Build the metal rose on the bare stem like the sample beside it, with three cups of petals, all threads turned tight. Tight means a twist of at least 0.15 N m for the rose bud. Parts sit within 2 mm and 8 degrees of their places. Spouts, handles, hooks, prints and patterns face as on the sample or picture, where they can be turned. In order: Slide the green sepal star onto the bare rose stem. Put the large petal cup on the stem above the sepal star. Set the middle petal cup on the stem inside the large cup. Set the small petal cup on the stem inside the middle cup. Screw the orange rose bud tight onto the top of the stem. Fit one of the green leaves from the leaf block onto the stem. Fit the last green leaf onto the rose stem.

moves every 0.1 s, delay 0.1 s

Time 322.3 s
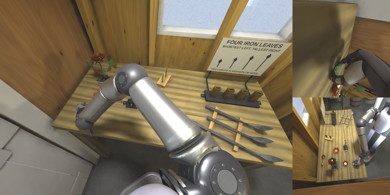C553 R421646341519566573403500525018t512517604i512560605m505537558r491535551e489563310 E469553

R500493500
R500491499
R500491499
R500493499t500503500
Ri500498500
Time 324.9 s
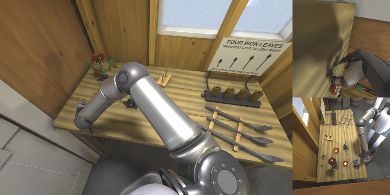C553 R421645341519566573403500525027t512512604i513566605m505537561r492534555e489562310 E469553

hold
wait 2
R500494499
R500488499
R500480499499503504500
R500476500498507509500t500505500i500496500
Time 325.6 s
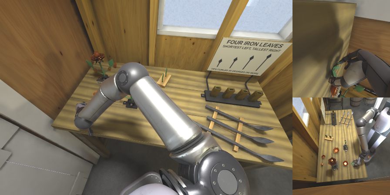C553 R421644341519566573403500525028t512511604i513567605m505537562r492534555e490562310 E469553

R501477500497511514500t500513500i500488500
R501481499497513517500
R500487498497513517500t500511500i500489500
R500492498497512515500t500501500i500498500
R500495498497510513500t500503499i500496499m500500498r500500498
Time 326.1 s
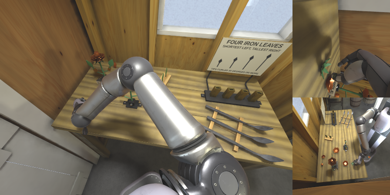C553 R421636341517571568408486537010t513524605i513556605m505537562r492534555e492558311 E469553

R500496498497509512500t500504500i500496500m500499500r500500501
R500497497498509511500t500504499i500496499m500500499r500501500
R500497497498509511500t500501500i500499500m500500501r500500501e503508504
R500498497498509511500t500501500i500499500
R500499497498508511500t500502500i500498500m500500499r500500498
